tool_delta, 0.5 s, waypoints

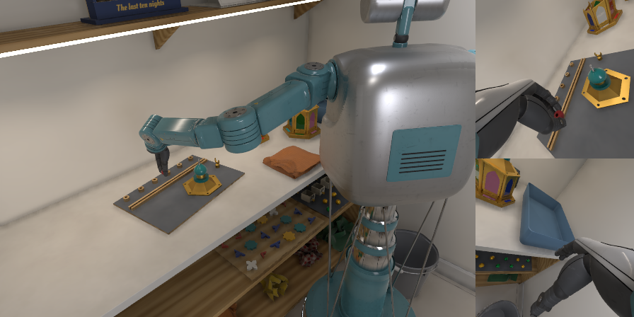R 662 591 1333, 0 100 0, -8 0 100, 96, tips 15 -12 123, 21 106 124, 4 106 125. L -280 587 972, -1 100 0, 34 0 -94, 14, tips 15 -32 125, 22 -62 125, 4 -60 126. Base. Camera 733, -3 50 87, 100 6 0

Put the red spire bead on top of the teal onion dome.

R500500500 L618451471500500563486t500493498i500504499m500504499 B500500500
